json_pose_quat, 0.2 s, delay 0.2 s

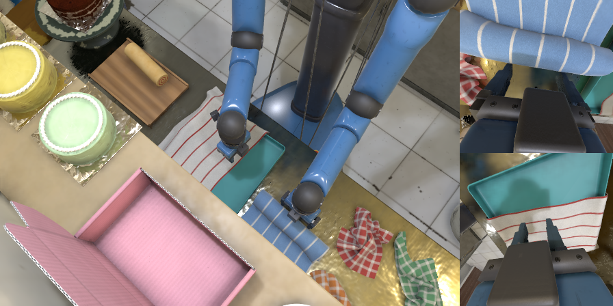R 455 -51 928, 0 0 -100, 98 -20 0, 40. L 508 206 876, 0 -1 -100, -20 -98 0, 94. Base. Camera 769 198 2078, -25 -22 -94, -53 85 -5
{"right": {"position": [0.455, -0.051, 0.928], "rotation": [0.000, 0.774, 0.633, -0.001], "gripper": 0.040}, "left": {"position": [0.508, 0.206, 0.876], "rotation": [0.003, 0.995, -0.102, 0.003], "gripper": 0.094}, "base": [0.000, 0.000, 0.000]}

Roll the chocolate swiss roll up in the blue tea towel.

{"left": {"position": [0.533, 0.200, 0.886]}}
